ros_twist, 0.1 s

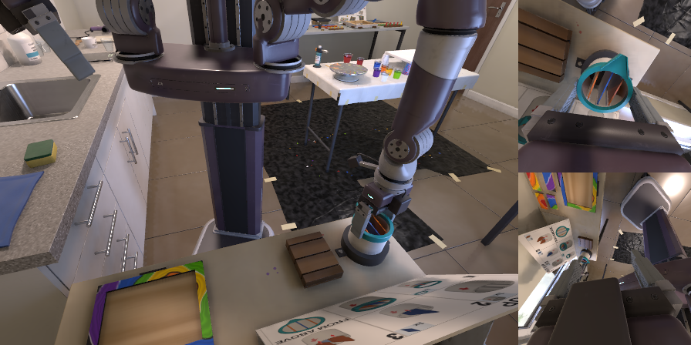R 347 -116 430, -2 41 -91, -69 -66 -28, 94. L 296 454 96, 0 0 -100, -60 80 0, 91. Base. Camera 733 248 567, -77 -12 -63, -16 99 1

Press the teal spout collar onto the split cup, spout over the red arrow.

right_twist: {linear: {x: 0.000, y: 0.000, z: 0.000}, angular: {x: 0.00, y: 0.00, z: 0.00}}
right_gripper: {position: 0.094}
left_twist: {linear: {x: 0.004, y: 0.003, z: 0.000}, angular: {x: 0.00, y: 0.00, z: 0.00}}
left_gripper: {position: 0.094}
cmd_vel: {linear: {x: 0.000, y: 0.000}, angular: {z: 0.00}}
